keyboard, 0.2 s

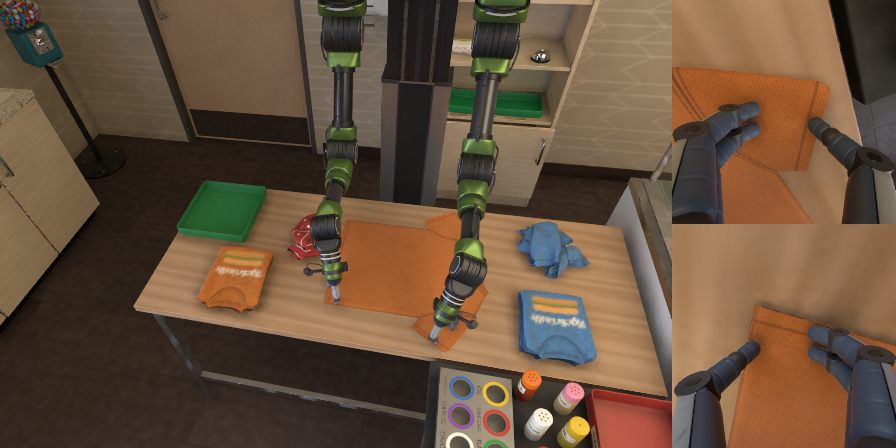R -72 1171 807, 0 100 0, -17 0 99, 48, tips 0 -33 145, 12 32 147, -12 32 147. L 238 1171 654, 0 100 0, -68 0 -74, 48, tips 0 33 145, 12 -32 147, -12 -32 147. Base. Camera 1190, -4 73 68, 100 6 0

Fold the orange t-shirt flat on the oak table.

R> f2 L> f2 x1
